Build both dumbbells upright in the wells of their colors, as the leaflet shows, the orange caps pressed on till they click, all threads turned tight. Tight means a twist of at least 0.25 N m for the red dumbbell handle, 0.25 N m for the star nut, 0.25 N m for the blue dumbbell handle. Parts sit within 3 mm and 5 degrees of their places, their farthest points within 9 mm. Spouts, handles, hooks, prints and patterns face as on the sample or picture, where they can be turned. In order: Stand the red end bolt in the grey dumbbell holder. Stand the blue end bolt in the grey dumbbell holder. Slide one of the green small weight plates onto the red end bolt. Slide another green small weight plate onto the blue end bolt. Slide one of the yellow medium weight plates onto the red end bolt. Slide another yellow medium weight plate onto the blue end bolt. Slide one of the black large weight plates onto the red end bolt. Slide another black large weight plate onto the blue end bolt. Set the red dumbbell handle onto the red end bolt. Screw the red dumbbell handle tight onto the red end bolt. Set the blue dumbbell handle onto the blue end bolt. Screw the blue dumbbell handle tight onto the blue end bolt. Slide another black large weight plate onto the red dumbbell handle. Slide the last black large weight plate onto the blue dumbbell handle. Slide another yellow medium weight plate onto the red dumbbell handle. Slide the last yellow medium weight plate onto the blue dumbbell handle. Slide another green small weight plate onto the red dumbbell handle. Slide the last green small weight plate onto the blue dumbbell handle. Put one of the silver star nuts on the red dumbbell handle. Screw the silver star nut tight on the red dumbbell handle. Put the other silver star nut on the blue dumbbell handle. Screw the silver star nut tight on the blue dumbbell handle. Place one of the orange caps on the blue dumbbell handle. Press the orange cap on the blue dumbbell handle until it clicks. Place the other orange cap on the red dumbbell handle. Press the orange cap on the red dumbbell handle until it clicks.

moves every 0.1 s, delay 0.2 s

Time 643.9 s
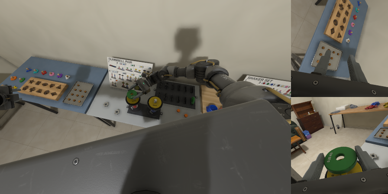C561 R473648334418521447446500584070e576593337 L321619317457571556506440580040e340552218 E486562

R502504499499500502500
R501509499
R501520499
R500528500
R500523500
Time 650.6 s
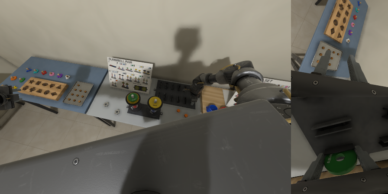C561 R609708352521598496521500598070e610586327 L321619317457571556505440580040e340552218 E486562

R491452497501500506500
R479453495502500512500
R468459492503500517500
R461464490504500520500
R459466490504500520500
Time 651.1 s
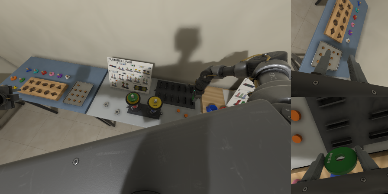C561 R604689351509600498521500598070e621573324 L321619318457571556506440580040e340552218 E486562

R457467490504500520500
R455467489504500521500
R455468489504500521500
R455469488504500521500
R454469488505500521500
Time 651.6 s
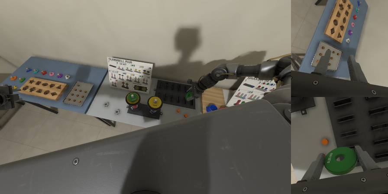C561 R581670345472596506521500598070e637563310 L321619317457571556506440580040e340552218 E486562

R454469488505500521500
R454470488504500521500e507496490
R452470488504499521500e505498493
R452471488504499521500
R452473487504500521500
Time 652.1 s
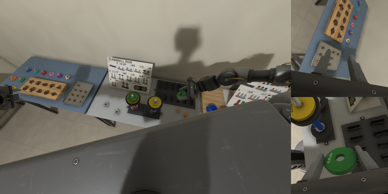C561 R560657340444582512521500598070e641562304 L321619318457571556506440580040e340552218 E486562

R452475487504500521500
R452476487505500521500
R451479486505500521500
R450484486504500521500
R450493486504500521500e478537515
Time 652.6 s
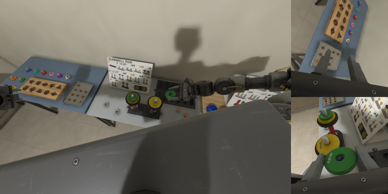C561 R534643332417553518521499598070e640568304 L321619318457571556506440580040e340552218 E486562

R455503488504500520500e473543514
R466515491504500518500
R478520493504500515500
R490516496
R497507498501500503500
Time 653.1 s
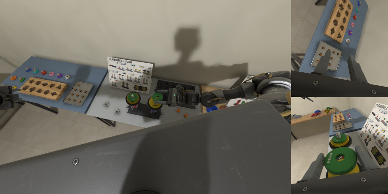C561 R515646327405523520520500598070e629588309 L321619317457571556505440580040e341552218 E486562

hold
hold
hold
R499500500499500500500
R500501500
R500504500
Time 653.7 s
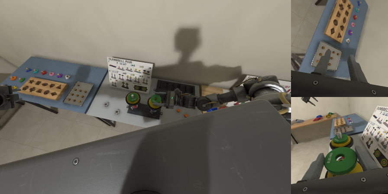C561 R514648327404521520520499598070e627590309 L321619317457571556505440580040e340552218 E486562

R500509499
R500519499
R500528500
R500524500
R500513500500500499514
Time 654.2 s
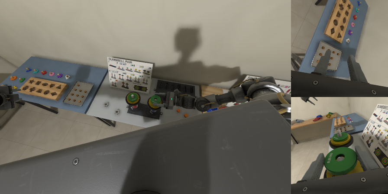C561 R514653327404521520520500598070e624595309 L321619318457571556506440580040e340552218 E486562

R500504500
hold
hold
hold
hold
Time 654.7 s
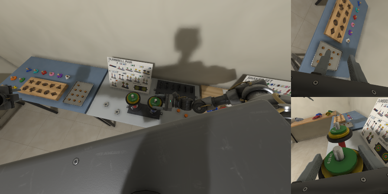C561 R514658327404522520520500598084e623596308 L321619318457571556505440580040e340552218 E486562

R507490499500501500500 L512503500498508499500
R514479499500502499500 L524506501497515498500
R522469504500504494500 L530507501496519498500
R526465511501507489500 L530508502496520498500
R529464520501510486500e527455494 L529510504496520498500
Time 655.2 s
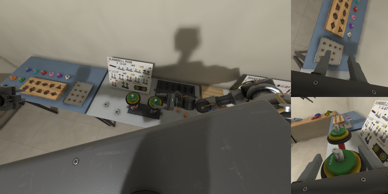C561 R517653327405523522522500597084e626593307 L327621318466573559515442580040e341552217 E486562

R531466527501511485500 L528512506495520498500
R533469531501510485500 L527512507495520498500
R536471532501510485500 L527512508495520498500
R539474531501510485500 L527513507495520499500
R541476531502510485500 L527513507495520500500
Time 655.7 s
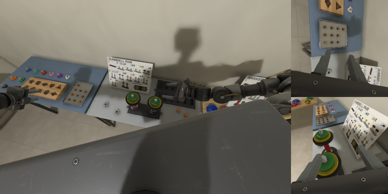C561 R535635340421547539539490592084e642568301 L342626321491579560543448574040e341553219 E486562

R543478530502511485500 L525513507495520500500
R545481529501511485500 L524514507495519500522
R548483528501511484500 L524515508495520500500
R550484527501511484500 L525515507495520501500
R552486525501511484500 L524515507495520502500e503502526
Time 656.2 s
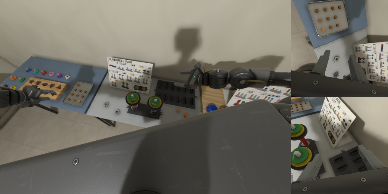C561 R557624355444563553550475583084e648555292 L355633325511584553567454559058e341555229 E486562

R553488523501511484500 L524515507496520502500e504503528
R554491522501510485500 L523515508496519502500e505504529
R555493520501510485500 L522516508496519502500e506505530
R556494519501511484500 L521516508496520502500
R557494518501511484500 L521516507496520503500
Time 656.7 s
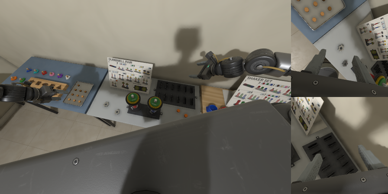C561 R583619367472573562556460572084e651550287 L367642328524588540585461536062e343558243 E486562

R555496517501511485500 L521517507496520503500
R552497517501510485500 L520518507496520504500
R543498515501508487500 L519518507497519504500
R533499513501506490500 L519518507497519504500
R519500508 L518519507497520504500
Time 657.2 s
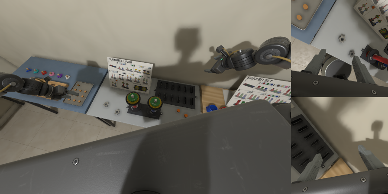C561 R608616375500575566556445562084e651549286 L376649332530592526594466510062e347560256 E486562

R506500503500502498500 L518519506497520504500
R500500500 L516519506498519505500
L516520506499519505500
L515521506499520505500
L515521506499520505500
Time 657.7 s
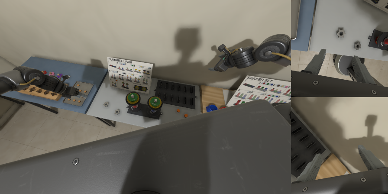C561 R614616377509575566555441560084e651550287 L385659335530595511594473479062e355563272 E486562

L515521507499520505500
L514522506499519505500
L513523506500520505500
L512523505500520505500
L511523505501520505500
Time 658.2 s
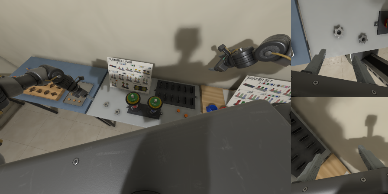C561 R614616377509575566555441560084e651550287 L392670338524597500583480448062e366567286 E486562

L511523505501519505500
L510524505501519505500
L510524505502519505500
L509525505502520504500
L508525505502520504500
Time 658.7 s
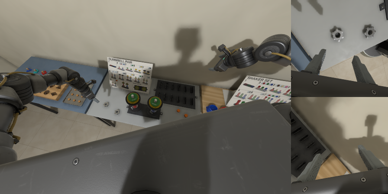C561 R614616377509575566555441560084e651550287 L398682341514599494562487422062e379573296 E486562

L508526505503520504500
L508526504503519504500
L507526504504519504500
L506526503504520504500
L506527503504520504500
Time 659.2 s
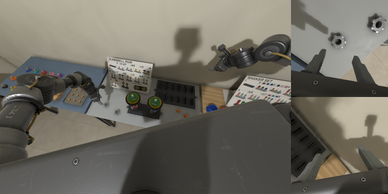C561 R614616377508575566555441560084e651550287 L402695343506600495532493406062e392581301 E486562

L506526503503518503500
L504517502502512502500
hold
hold
hold
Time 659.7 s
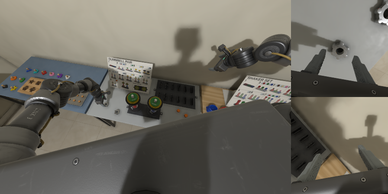C561 R614616377508575566555441560084e650550287 L404706345500600499504499400062e403590302 E486562

L499500500
hold
L500504499501499500500
L499510498501498500500
L498517498500497500500
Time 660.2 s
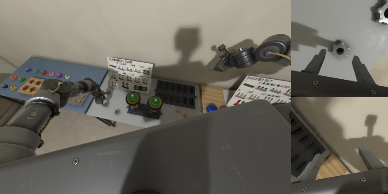C561 R614616377508575566555441560084e651550287 L404706345500600500505500400062e403590302 E486562

L499520500
L499520499
L500516500
L500510500
hold
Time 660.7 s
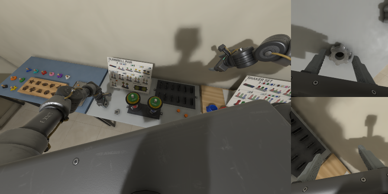C561 R614616377508575566555441560084e651550287 L404715344500600500508500400062e413601298 E486562

L499501500
hold
L500500500500500500460
L500500500500500500460
L500500500501500500460
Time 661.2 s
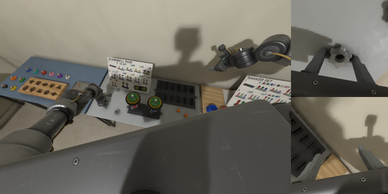C561 R614616377508575566555441560084e651550287 L404716344500600500508500400062e415604298 E486562

hold
hold
L500500499499500500460
L500500500500500500460
L500500500500500500490
L500500500500500500490
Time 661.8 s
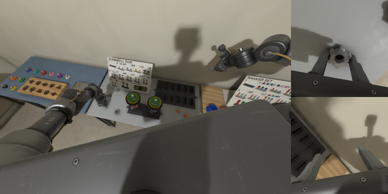C561 R614616377508575566555441560084e651550287 L404716344500600500508500400046e414603298 E486562

L500500500500500500490
hold
hold
hold
hold
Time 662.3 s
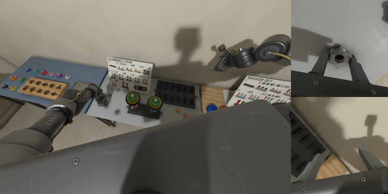C561 R614616377508575566555441560084e651550287 L404716344500600501508501400046e414603298 E486562

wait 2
L499487499
L499473499
L500456502
L503449500
L506443500499502499500
L512443499499504500500e472455504
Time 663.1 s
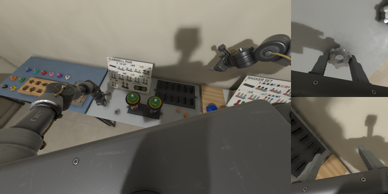C561 R614616377508575566555441560084e651550287 L404705344500600501508501400046e398586302 E486562

L519444499499508500500e481458505
L525446499500511500500e489459507
R500499500 L529450498499512500500
L534453497499512500500
L539457496499513500500
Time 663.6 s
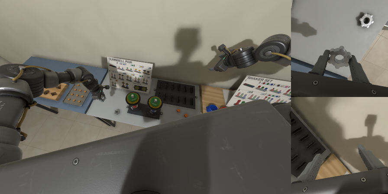C561 R614616377508575566555441560084e651550287 L411680344500600501498501400046e389569304 E486562

L542460496500513500500
L545464496500512500500
L547467495499512500500
L550470493499513500500
L551474492499513500500
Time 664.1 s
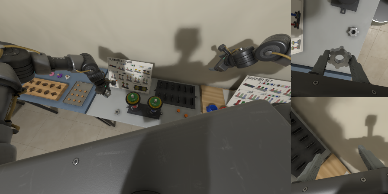C561 R614616377508575566555441560084e651549287 L430659342500600501477501403046e394553309 E486562

L553478491500512499500
L554483490500511499500
L554490490500507500500
L551498490
L542506491
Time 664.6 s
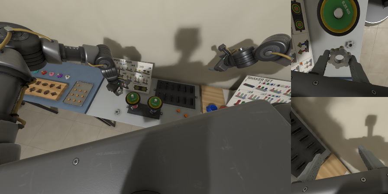C561 R614616377509575566555441560084e651549287 L459646338500600500455500411046e414545316 E486562

L532510494500496499500
L516508497500478499500
L505503499500458500500
L499500500500447500500
L499500499500444500500
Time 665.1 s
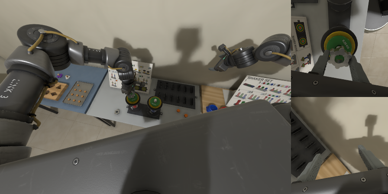C561 R614616377508575566555441560084e650549287 L475649335500600499464499407046e424550318 E486562

L500499500500444500500
L500499500500443501500e498504499
L500499500500444501500e501499500
L500500499500444501500e501498500
L500500499500445500500e500498500
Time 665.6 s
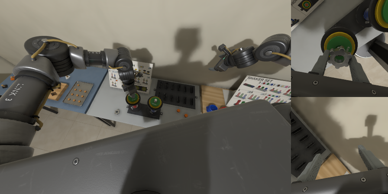C561 R614616377508575566555441560084e651549287 L475649335500600500564500423046e423555317 E486562

L499500500500444500500
L499499500500443500500e499499500
L499500499500443500500e499500500
L500499500500444501500e503495501
L500499500500444501500
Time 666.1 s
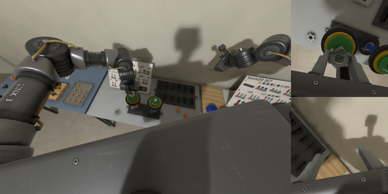C561 R614616377509575566555441560084e651550287 L475649335500600500600500509046e423555317 E486562

L501499500500443500500e500499500
L500499499500444500500e500500500
L499499500500443500500e502496501
L499500500500443500500e499501500
L500500500500444500500e500500500
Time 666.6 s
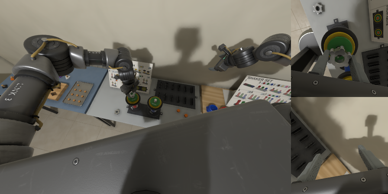C561 R614616377508575566555441560084e650549287 L475649335500600500557500582046e423555317 E486562

L500499499500444500500e499500500
L500499500500443500500e500497500
L500500499500443500500e502500501
L500499500500443500500e500501500
L500500500499448500500e501500500
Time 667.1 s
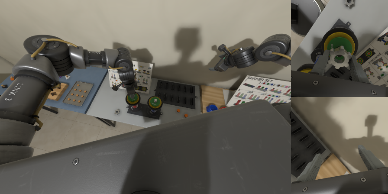C561 R614616377508575566555441560084e650549287 L475649335500600500454500589046e423555317 E486562

L499499500499465500500
hold
hold
L500500500501500500500
hold
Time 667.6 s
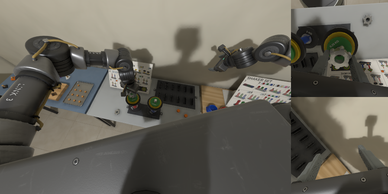C561 R614617377508575566555441560084e650550287 L475650335500600499412500547046e423556317 E486562

L500499499500500500500
hold
L500499500
L500501500
L500504500
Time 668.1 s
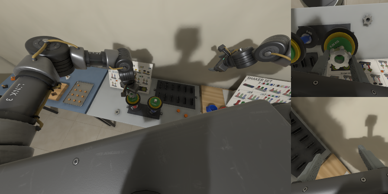C561 R614617377508575566555441560084e650550287 L475650335500600500412500547046e423556317 E486562

L500507500
L500509500
L500510500
L500511500
L500510500
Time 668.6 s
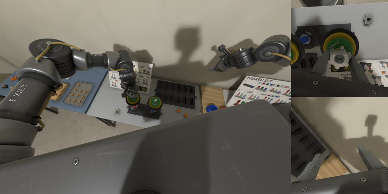C561 R614617377508575566555441560084e650550287 L475653335500600500412500547046e423559317 E486562

L500508500
L500505500
hold
hold
hold
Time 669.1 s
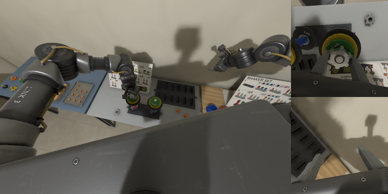C561 R614617377508575566555441560084e650550287 L475657335500600500412500547046e424561317 E486562

L499501500500521500500e504492502
L499501500500542500500
L500501500500555500500
L500501500500556500500e508486502
L499501500500555500500
